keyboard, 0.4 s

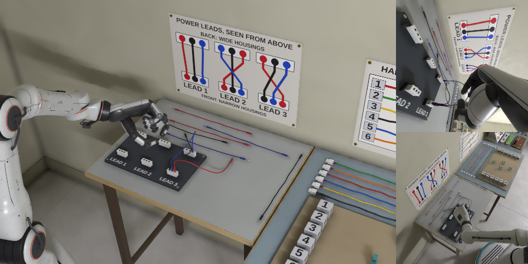R -183 1102 1289, 65 63 -43, 65 -16 74, 4, tips 24 48 155, 25 86 157, 9 61 105, -14 57 94, -30 55 84. Base. Camera 2030, -4 64 77, 100 6 0

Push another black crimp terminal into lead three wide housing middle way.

> d17 r36 w32 i17 e11 j12
